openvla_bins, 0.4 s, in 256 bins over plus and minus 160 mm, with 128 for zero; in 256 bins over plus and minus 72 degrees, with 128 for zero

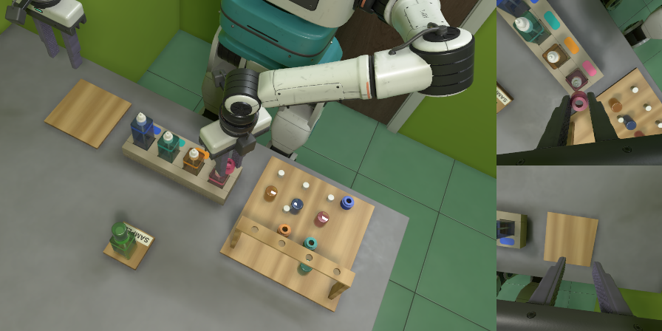R -393 -235 995, -13 45 88, -89 -44 10, 47. L -42 -1 978, -13 46 88, 83 -44 35, 29. Base. Camera 1008, 13 -46 -88

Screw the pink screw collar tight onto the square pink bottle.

128 128 128 128 128 128 93 107 115 139 133 109 90 38 128 128 128
